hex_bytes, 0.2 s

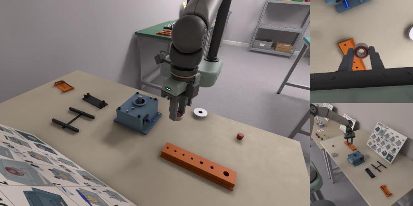R 79 307 377, 0 100 -1, 68 0 73, 33. Base. Camera 421, 2 59 81, 100 -4 0

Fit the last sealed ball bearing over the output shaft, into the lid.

A9F7F276E800800800C9F800800800
